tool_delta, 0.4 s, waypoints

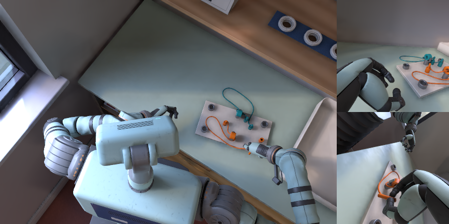R 317 1268 290, 2 97 25, -87 -10 47, 0, tips 15 30 90, 16 45 92, 6 37 53. L 34 1265 398, 73 62 -30, -37 0 -93, 8, tips 15 -25 90, 15 -54 92, 6 -36 62. Base. Camera 1342, 1 95 33, 100 -1 0

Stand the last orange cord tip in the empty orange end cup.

R450482510512453510500t501505497i501494496m500500501 L500500500t500501500i500500500m500500500 B500500500
